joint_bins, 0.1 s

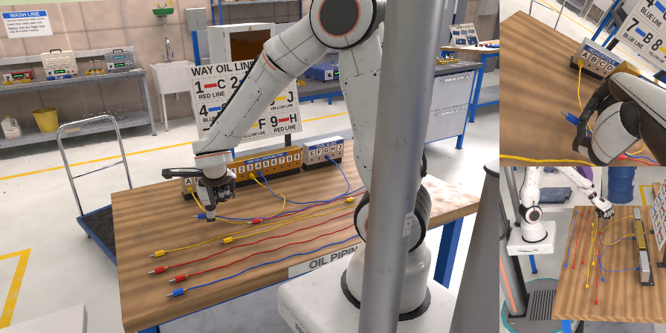R joints -32 10 129 -72 37 98, 539 189 42, 2 4 -100, 92 -38 0, 0, tips 25 56 155, 26 76 156, 9 64 90, -15 61 80, -31 59 73. Torso joints 530. Base. Camera -311 472 590, 82 -41 -41, -47 -88 -6

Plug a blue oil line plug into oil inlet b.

126 132 122 130 142 131 0 128 127 129 128 128 128 128 129 127 128 128 128 128 128 128 128 128 128 128
